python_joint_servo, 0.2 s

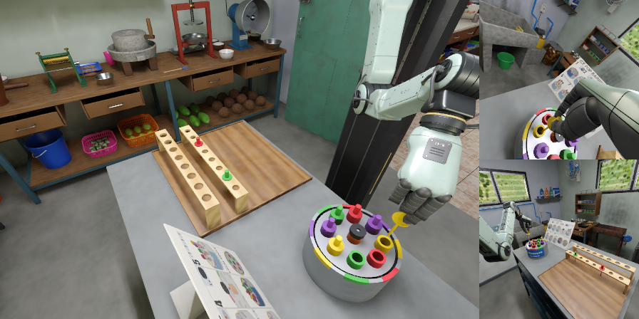R joints -59 18 111 -15 -96 20, 404 469 251, -1 -1 -100, 84 54 -1, 0, tips 19 44 148, 21 71 150, 8 54 76, -13 52 67. Torso joints 818. Camera 840 594 648, -32 -69 -65, -90 43 0
arm.servo_j([-1.029, 0.321, 1.942, -0.270, -1.674, 0.349])
arm.gripper.move(0.000)
arm.move_thumb(0.019, 0.044, 0.148)
arm.move_index(0.021, 0.071, 0.150)
arm.move_middle(0.008, 0.054, 0.076)
arm.move_ring(-0.013, 0.052, 0.067)
torso.move(0.818)

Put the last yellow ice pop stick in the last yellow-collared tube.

arm.servo_j([-1.026, 0.308, 1.938, -0.264, -1.651, 0.355])
arm.move_thumb(0.020, 0.053, 0.145)
arm.move_index(0.022, 0.062, 0.147)
